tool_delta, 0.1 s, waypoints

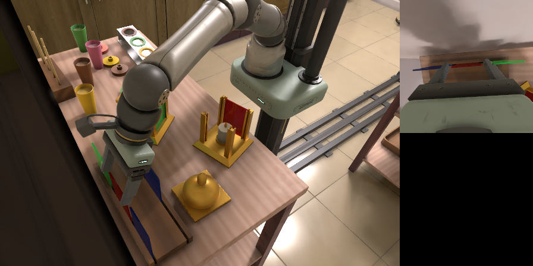R -153 516 343, -33 91 -23, -57 0 82, 86. Camera 632, 2 73 68, 100 -3 0

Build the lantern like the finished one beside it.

R500500499500500499483
